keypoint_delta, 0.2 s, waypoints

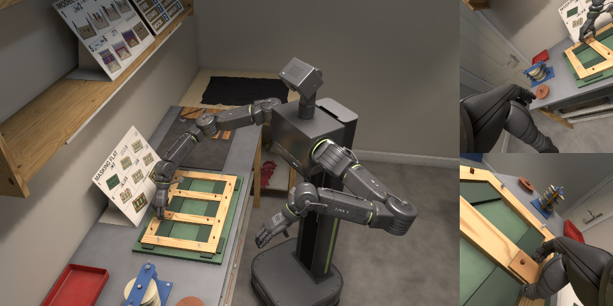R -332 1193 1158, -3 100 2, -21 1 -98, 48, tips 13 9 105, 20 70 105, 5 70 105, -8 35 51, -18 34 45. L 110 959 806, 0 100 0, 98 0 22, 81, tips 13 10 103, 18 -89 104, 3 -90 105, -11 -90 102, -24 -88 86. Base. Camera 1243, -2 60 80, 100 3 0

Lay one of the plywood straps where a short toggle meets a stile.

R499494500501499504500500496t500499500i500501500m500505501r500499503l500500503 L500500500500500500500500500 B500500500
